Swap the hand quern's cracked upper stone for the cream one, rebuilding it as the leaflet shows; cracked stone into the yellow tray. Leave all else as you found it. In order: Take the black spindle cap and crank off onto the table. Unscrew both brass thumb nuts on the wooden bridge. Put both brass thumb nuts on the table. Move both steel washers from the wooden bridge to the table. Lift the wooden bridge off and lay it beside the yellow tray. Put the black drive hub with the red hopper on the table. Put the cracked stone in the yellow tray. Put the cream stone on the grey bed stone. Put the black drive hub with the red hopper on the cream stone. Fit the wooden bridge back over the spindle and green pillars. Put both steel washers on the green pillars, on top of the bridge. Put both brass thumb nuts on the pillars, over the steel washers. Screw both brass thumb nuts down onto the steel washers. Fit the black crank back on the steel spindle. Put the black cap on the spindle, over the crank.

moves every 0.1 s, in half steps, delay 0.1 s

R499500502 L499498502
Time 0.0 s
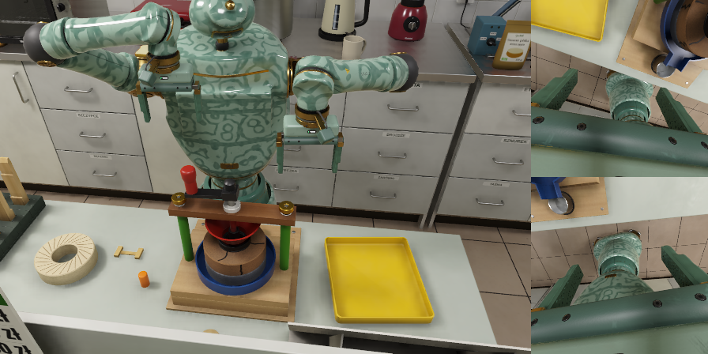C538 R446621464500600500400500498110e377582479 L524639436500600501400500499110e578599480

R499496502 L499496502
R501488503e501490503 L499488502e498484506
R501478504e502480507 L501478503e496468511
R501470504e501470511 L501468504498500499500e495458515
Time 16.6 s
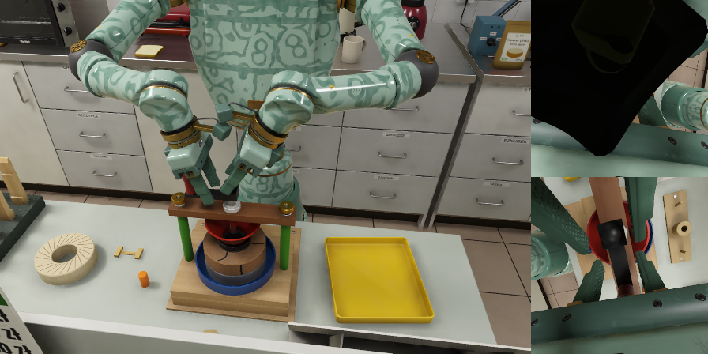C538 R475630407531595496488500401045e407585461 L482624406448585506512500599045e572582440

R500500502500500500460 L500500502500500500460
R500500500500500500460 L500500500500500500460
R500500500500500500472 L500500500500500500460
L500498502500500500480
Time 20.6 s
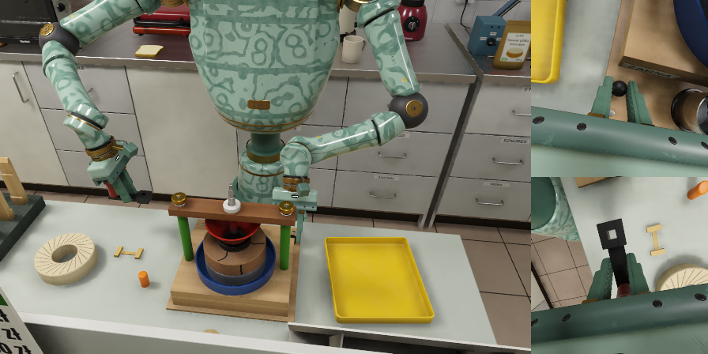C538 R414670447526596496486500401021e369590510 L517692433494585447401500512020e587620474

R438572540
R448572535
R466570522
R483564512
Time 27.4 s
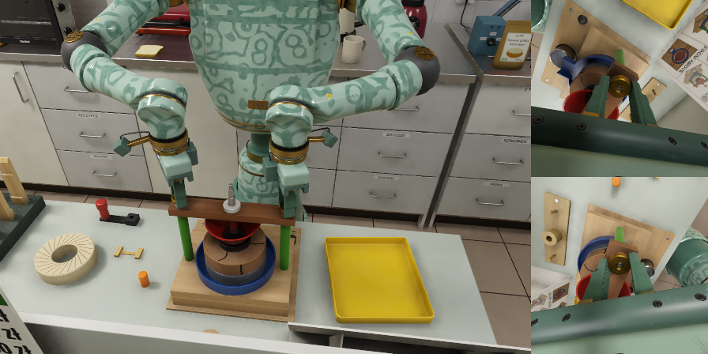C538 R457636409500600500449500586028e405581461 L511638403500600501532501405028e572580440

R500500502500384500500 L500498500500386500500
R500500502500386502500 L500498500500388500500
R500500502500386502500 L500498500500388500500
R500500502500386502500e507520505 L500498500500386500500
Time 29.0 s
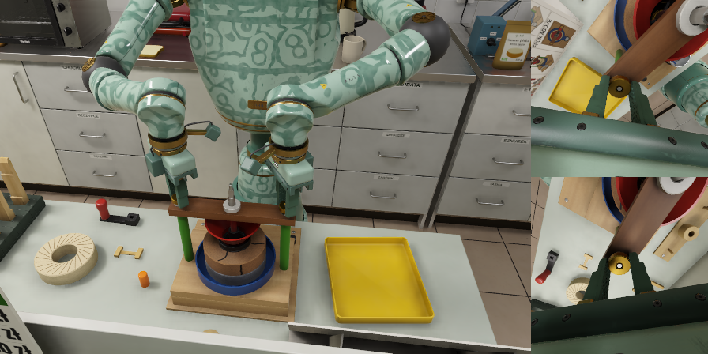C538 R458636409501600500575499434028e412596465 L511638403501600500441500581028e571563437

R498500502500386502500 L498498500500388502500
R498500502500386502500 L498498500498386502500
R498500502500386502500e515516504 L498498500498386502500
R498500502500386502500 L498498500498386502500
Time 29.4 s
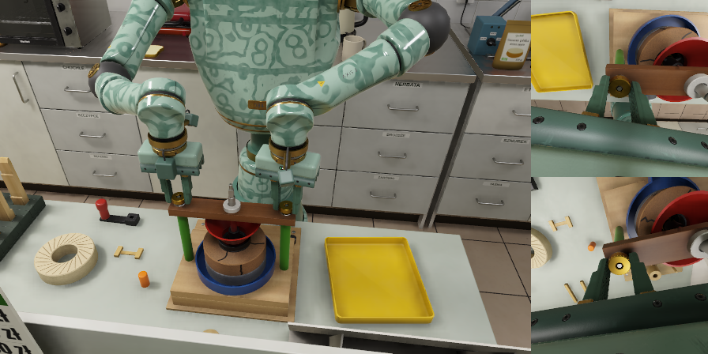C538 R458636409501600500599499511028e414599466 L511638403501600500401501511028e569557436

R498500502500386502500 L498498500498386502500
R498500502500386502500e517516504 L498498500498386502500
R498500502500386502500 L498498500498386502500
R498500502500394502500 L498498500498394502500e484470502
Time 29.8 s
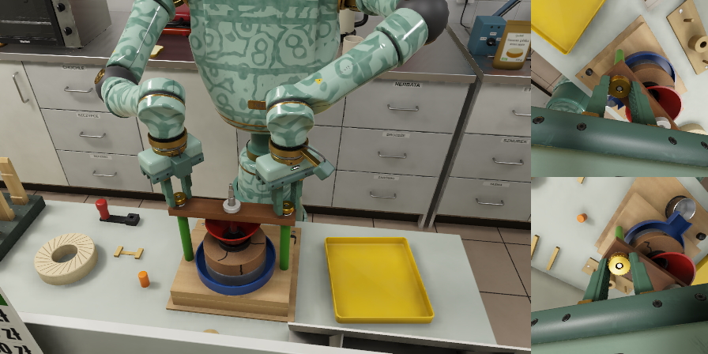C538 R458636409501600500558499581028e417603467 L511638403501600501425501434028e567552436

R498500502500432502500 L498498500498434502500
R498500502500474502500 L498498500498474502500
hold
hold
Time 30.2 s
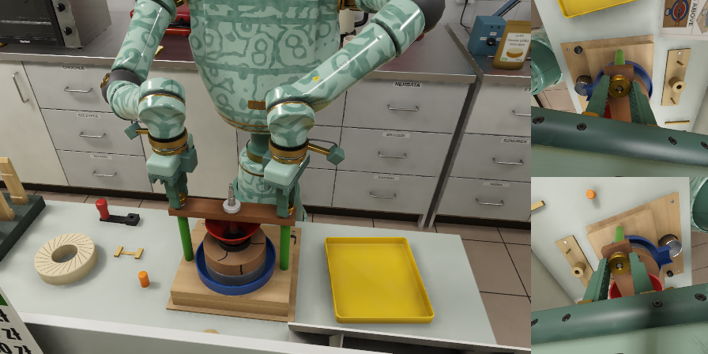C538 R458636409501600500521500598028e418604467 L512638403501600501458501409028e565549437

R498500502500502502513 L498498500498502502513
hold
hold
hold
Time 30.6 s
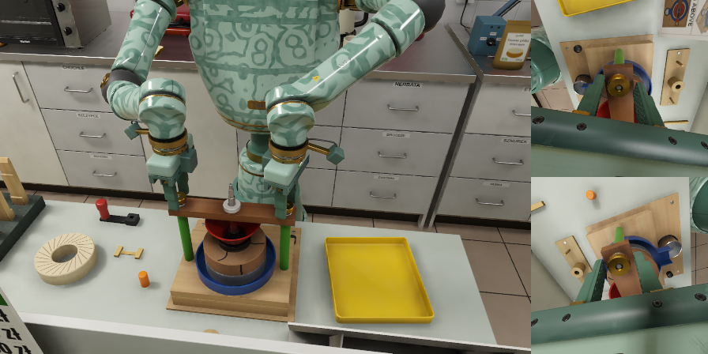C538 R457636409500600500522500598041e418603467 L511637403500600500458500409041e565549437

R500498500500508500500 L500500502500508500500
R500498500500546500500 L500500502500546500500
R500498502498588500500e490492497 L500500500500588500500
R500500502498610500500 L500500500498610500500
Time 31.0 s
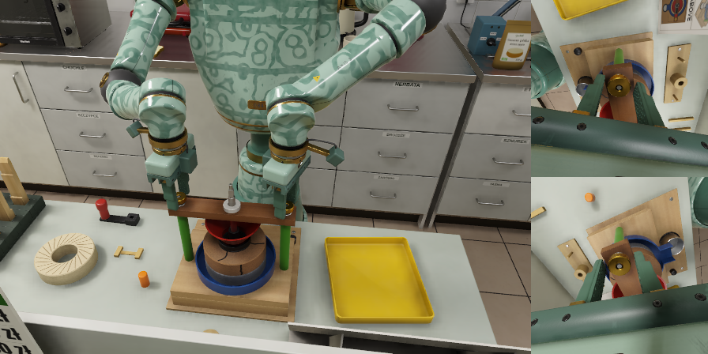C538 R457636409500600501543500590041e417602467 L511637403500600500438500421041e567552436

R500500500500614500500 L500498500498614498500
R500498500500614500500 L500498502498614498500
R500498502498614500500e488486497 L500500502500614500500
R500498502498614500500 L500500502500614500500
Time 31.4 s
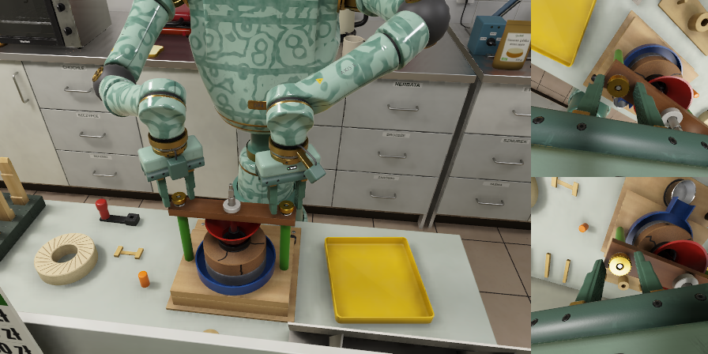C538 R457636409500600500596500529041e414599466 L511637403500600500400500493041e570558436

R500500502500614500500 L502498500500614498500
R500500500500612498500 L500500500500614498500
R500498500498612498500e492488497 L500500500500614500500e506518501
R500498500498614500500 L500500502498612500500
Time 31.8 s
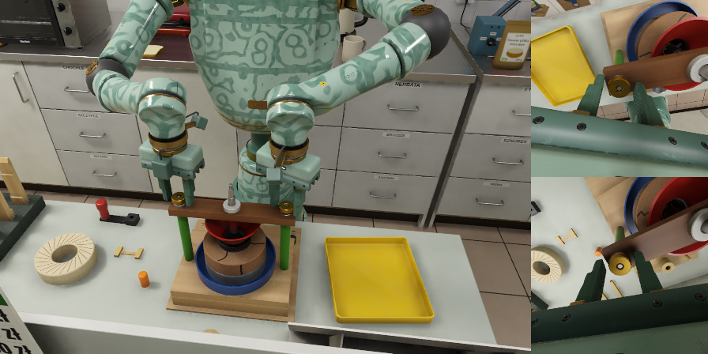C538 R457636409500600500586500449041e411596465 L511638402500600500428500569041e571563437

R500498502500614500500 L500498502498612500500
R500498502500614500500 L500500502500614500500
R500498500500614500500 L500500500500614500500
R500498500500614500500e494488497 L500500500498614500500
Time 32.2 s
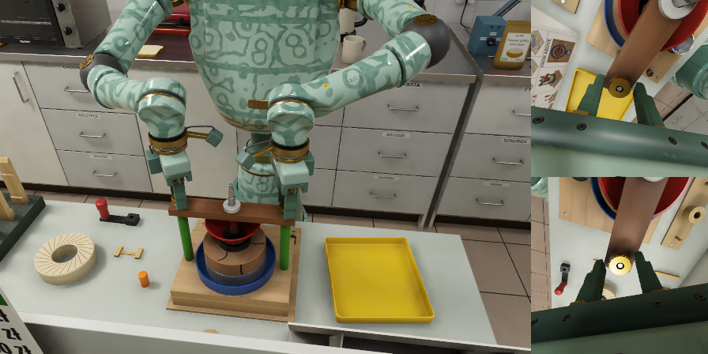C538 R457636409500600500519500402041e409592464 L511637403500600501503499600041e573567437

R500500502500614500500 L500498502498614500500
R500500502498614500500 L500498502498614498500
R500498500498614500500 L500500502498614498500
R500498500500612498500 L500500500500614500500
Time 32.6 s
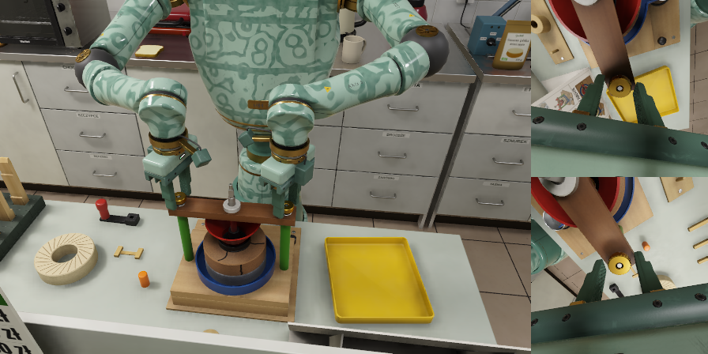C538 R457636409499600499440499420041e408588463 L511637403500600500576500565041e573572438

R500498502500612498500 L502500500500614500500
R500498502500614500500e496488497 L500500502498612500500e500512502
R500500502500614500500 L500500502498612500500
R500498500500614500500 L500498502498614500500
